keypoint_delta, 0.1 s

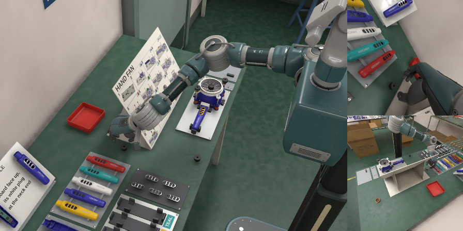R -130 1144 979, 6 95 30, -98 0 19, 36, tips 15 21 125, 24 72 126, 6 72 125, -10 40 66, -21 39 59. Base. Camera 1963, 4 72 69, 100 -5 0

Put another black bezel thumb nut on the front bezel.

R500506500505499499497499501t501500500i500499500m500500500r500500500l499500500 B500500500
